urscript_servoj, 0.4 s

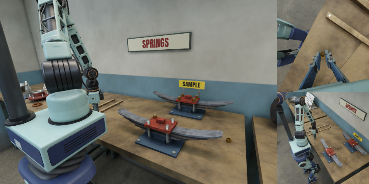R joints -62 32 -30 143 59 18 22, 268 161 35, 0 0 -100, 69 72 -1, 18. Torso joints 380. Base. Camera -233 -484 431, 79 54 -29, 55 -83 -6
servoj([-1.0832, 0.5576, -0.5163, 2.4917, 1.0385, 0.3070, 0.3761])
rq_move(222)
set_torso([0.380])
set_base([0.000, 0.000, 0.0000])

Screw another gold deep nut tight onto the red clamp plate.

servoj([-1.2864, 0.3589, -0.8529, 2.4769, 0.5887, 0.4994, 0.4952])
rq_move(254)
